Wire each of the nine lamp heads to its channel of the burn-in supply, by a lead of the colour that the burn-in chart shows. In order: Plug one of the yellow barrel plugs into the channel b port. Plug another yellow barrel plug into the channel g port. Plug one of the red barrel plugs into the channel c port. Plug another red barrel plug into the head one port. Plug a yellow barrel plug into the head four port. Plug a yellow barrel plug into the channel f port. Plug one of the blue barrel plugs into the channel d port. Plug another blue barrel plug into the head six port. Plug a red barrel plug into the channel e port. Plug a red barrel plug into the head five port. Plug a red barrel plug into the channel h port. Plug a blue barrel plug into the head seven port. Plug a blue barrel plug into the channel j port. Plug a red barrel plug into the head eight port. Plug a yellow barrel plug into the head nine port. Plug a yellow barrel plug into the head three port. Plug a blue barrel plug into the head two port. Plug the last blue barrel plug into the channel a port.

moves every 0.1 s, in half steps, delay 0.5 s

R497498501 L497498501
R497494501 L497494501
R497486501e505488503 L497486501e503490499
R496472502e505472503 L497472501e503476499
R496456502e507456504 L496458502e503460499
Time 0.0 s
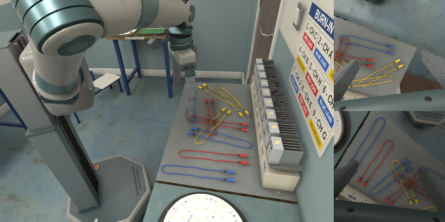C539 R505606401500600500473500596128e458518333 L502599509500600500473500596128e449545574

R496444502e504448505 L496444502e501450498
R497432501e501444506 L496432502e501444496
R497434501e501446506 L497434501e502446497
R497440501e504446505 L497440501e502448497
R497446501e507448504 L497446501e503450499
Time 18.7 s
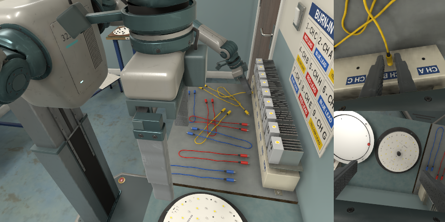C539 R498565303500600500521500598128e424476264 L595669490547588490522500598022e499576540

L409488402500416500500
L406498400500414500500
L406510403501416498500
L421526420501426498500
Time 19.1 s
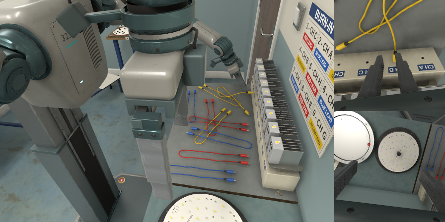C539 R497565303500600500521500598128e424476264 L586661486548588496508500600025e496572544

L438540441501436498500
L463546465500454500500
L480544484502470501500
L493528496500484500500
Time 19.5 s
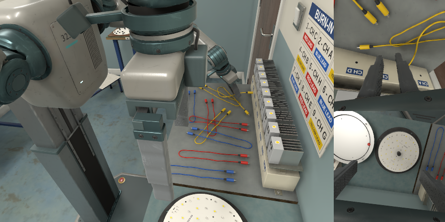C539 R497565303500600500521500598128e424476264 L571659470544588518461500592025e502582534

L497514501
hold
L499500502500500500500
hold
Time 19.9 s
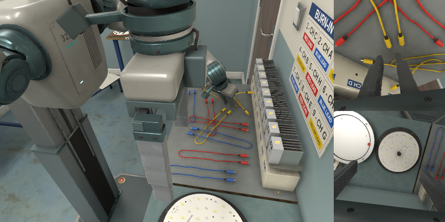C539 R497565303500600500521500598128e424476264 L562666460536587533432500573025e508595518

hold
L499514502498496503500
L501532503494492506500
L501542503493492507500
L501542503
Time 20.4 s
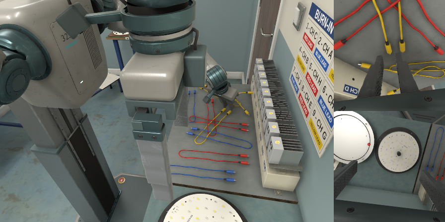C539 R497565303500600500521500598128e424476264 L562669460534587535428500570025e508598515

L499534502
L499526502
hold
L497506501
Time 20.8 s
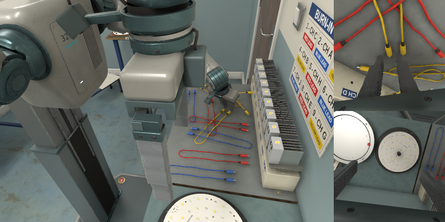C539 R497565303500600500521500598128e424476264 L562672460531589534426500568025e508599514

hold
hold
L499498502500500500475
hold
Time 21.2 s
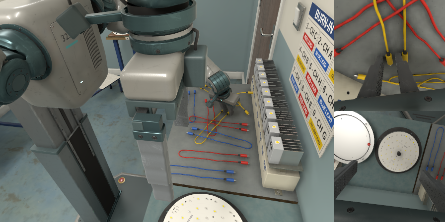C539 R497565303500600500521500598128e424476264 L562678461529590533425500567025e506601514

hold
hold
hold
hold
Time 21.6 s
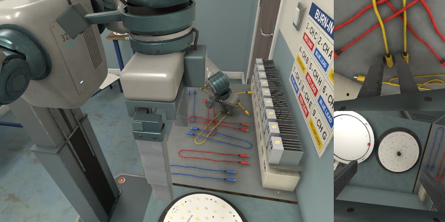C539 R497565303500600500521500598128e424476264 L562679460529590533426500567025e506602513

hold
hold
hold
hold
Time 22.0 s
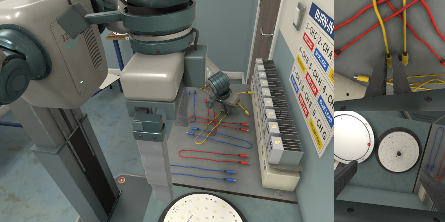C539 R497565303500600500521500598128e424476264 L562679461529590533425500567011e506602514

L497476501500506500500e507482507
L499454497500514500500
L499432487500520500500
L497420472500524500500
L497408447500532500500
L497398423501538498500e538464480
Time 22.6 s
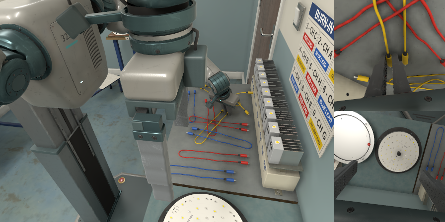C539 R497565303500600500521500598128e424476264 L562679461529590533425500567011e506602514

L495400400501546498500e546464464
L495410383501552498500e548468450
L495442369501560498500e543482440
L493480360499564497500e535498434
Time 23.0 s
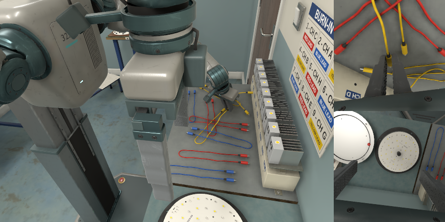C539 R497565303500600500521500598128e424476264 L562669459533590530433500574011e508597516

L495524361499564497500e524514432
L495556369498560496500e514526437
L502574386498554496500
L509580407498546496500
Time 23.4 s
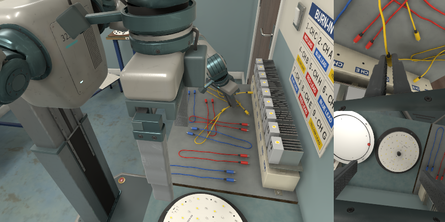C539 R497565303500600500521500598128e424476264 L562653443540589521454500589011e515591512

L529570432498538499500
L544558453498532499500
L551542471498524499500
L547528484498516499500
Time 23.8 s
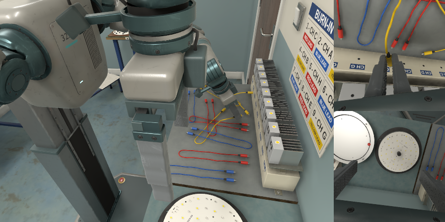C539 R497565303500600500521500598128e424476264 L561654419546589506489500599011e520592500

L531514494498510499500
hold
hold
hold
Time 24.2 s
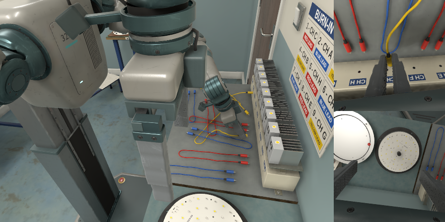C539 R497565303500600500521500598128e424476264 L565666406547588494514500599011e520596493

hold
hold
L503500499e506494494
L508502498
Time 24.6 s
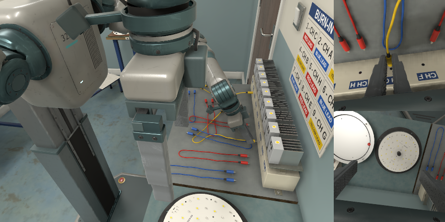C539 R497565303500600500521500598128e424476264 L572670403547588490521500598011e520596492

L512500496
L514498497
L514496497
L513496499
L516496498
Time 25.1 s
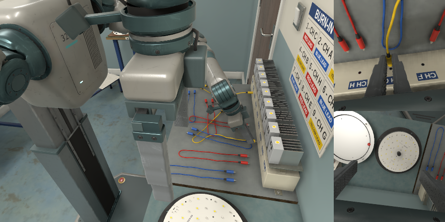C539 R497565303500600500521500598128e424476264 L572670403547588490522500598011e521596492

L518496498500500500500
L521496497
L521496497
L521496497
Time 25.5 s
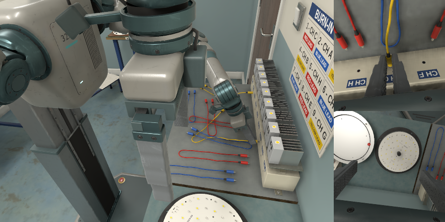C539 R497565303500600500521500598128e424476264 L574670402546588490521500598011e521595490

L513496499
L504498501
L496498502
L493498503
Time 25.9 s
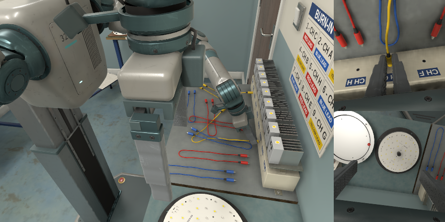C539 R497565303500600500521500598128e424476264 L575670402545589490521500598011e522595489

hold
hold
hold
L494498501500500500511
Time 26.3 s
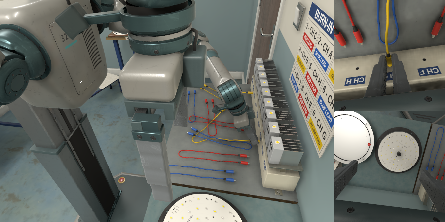C539 R497565303500600500521500598128e424476264 L576670402545589490521500598011e522595489

hold
L496498502
hold
L498496503
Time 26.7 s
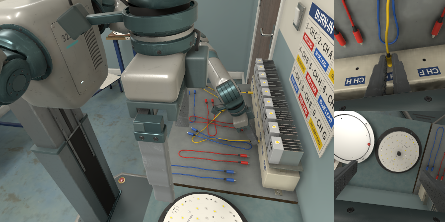C539 R498565303500600500521500598128e424476264 L576670402546588490521500598011e522595490

L487480505
L477460513500502500500
L473444530500504500500e503470543
L476442554498508499503e497460565
L487456590498516499500
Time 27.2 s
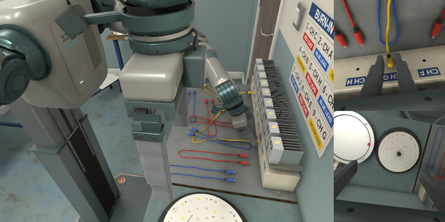C539 R497565303500600500521500598128e424476264 L575670402546588490521500598022e522595490

L496476620500522500500
L502508622500522500500
L502534600500518500500
L500550560498514499500
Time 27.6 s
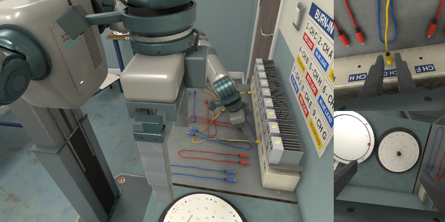C539 R497565303500600500521500598128e424476264 L573665404546588489522500597022e522593493

L500548529
L499534509
hold
hold
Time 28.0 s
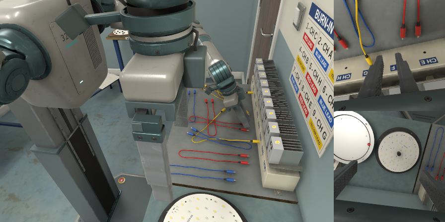C539 R497565303500600500521500598128e424476264 L571660421545588484532500595025e517586512

hold
hold
L499514502503502499500e506502492
L502530501e505508486
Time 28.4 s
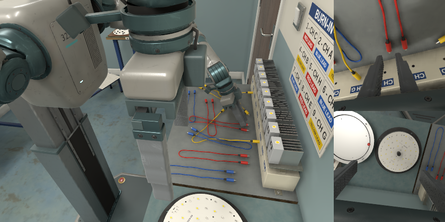C539 R497565303500600500521500598128e424476264 L572668429545587481538501592025e512587518

L502540501
L500540500
L500534500
L499524502
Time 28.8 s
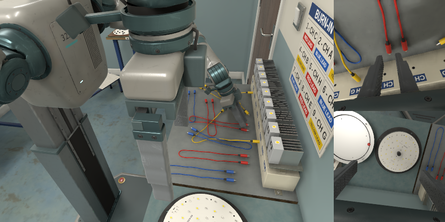C539 R497565303500600500521500598128e424476264 L572669429545587481538501592025e512588518

L499514502
hold
hold
hold
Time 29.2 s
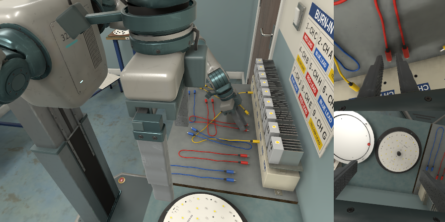C539 R497565303500600500521500598128e424476264 L572676429544588482539499592025e512590517

L497498501500500500475
hold
hold
hold
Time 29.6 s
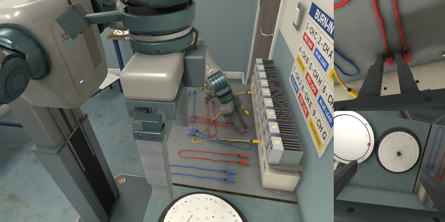C539 R497565303500600500521500598128e424476264 L572679429545588482539499592025e511592516

hold
hold
L499476502500498500500
L499452504
L502428516500496500500
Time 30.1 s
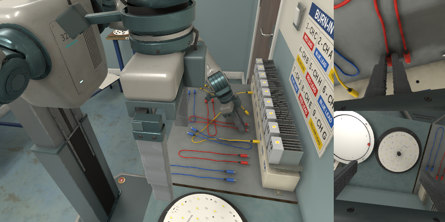C539 R497565303500600500521500598128e424476264 L572679429545588482539499592011e511592516

L502420533500496500500e504452534
L504408558500494500500
L507404587499492502500
L509412612501490503500
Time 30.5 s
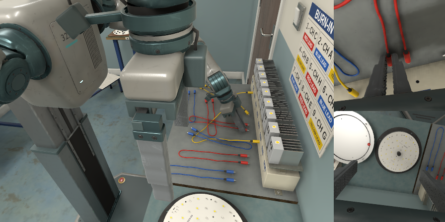C539 R497565303500600500521500598128e424476264 L572678429545588482539499592011e512591516

L509434629501488503500
L511476638501488503500
L513516639500486500500e445470567
L514552625500488500500
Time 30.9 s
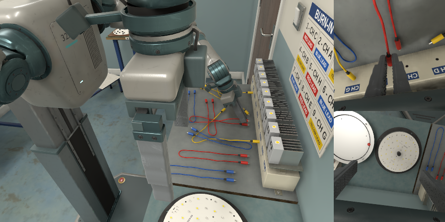C539 R497565303500600500521500598128e424476264 L573665433545588483536499593011e512584522

L520572603500490500500
L536570568500492500500
L550558536500492500500
L554540510
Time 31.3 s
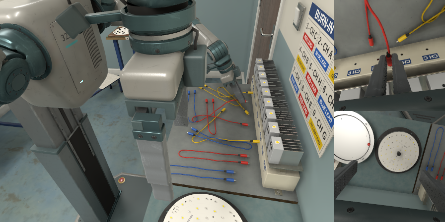C539 R497565303500600500521500598128e424476264 L574653454545588486530500595011e504574536

L548526496501496498500
L532512495
L514504497
hold
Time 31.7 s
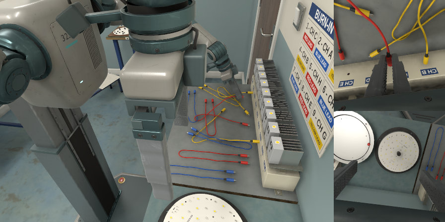C539 R497565303500600500521500598128e424476264 L578664473545588488524500597011e498573542

hold
hold
hold
L498498499
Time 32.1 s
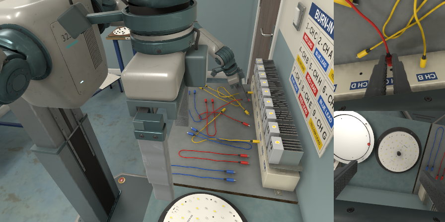C539 R498565303500600500521500598128e424476264 L587670473546588490522500598011e501577537

hold
L502498497
L508498496500502500500
L513498495
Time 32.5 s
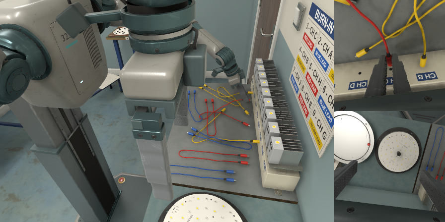C539 R497565303500600500521500598128e424476264 L587670474546588490522500598011e502577537

L515498496
L513496495
L515496496
L515496496500500500500
L518496495
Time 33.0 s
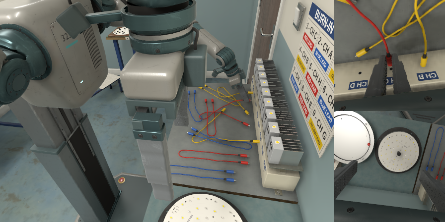C539 R497565303500600500521500598128e424476264 L588670473546588490522500598011e502578536

L519496496
L521496495
L521496495
hold
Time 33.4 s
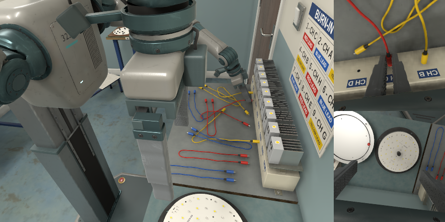C539 R497565303500600500521500598128e424476264 L590670473545589490522500597011e504578535

L507496497
L497498501
L494498501
hold
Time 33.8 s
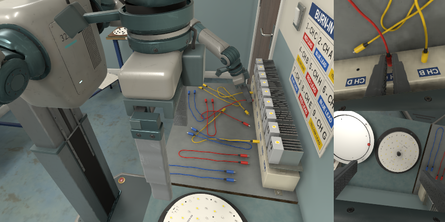C539 R497565303500600500521500598128e424476264 L592670472544589490522500597011e505578533

hold
hold
hold
L496498499500500500511
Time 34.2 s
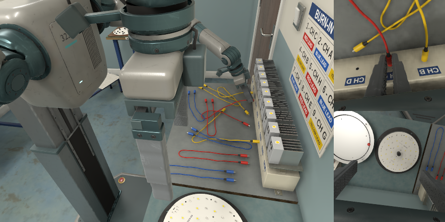C539 R497565303500600500521500598128e424476264 L592670472544589490522500597011e505578533

hold
hold
hold
L497496501
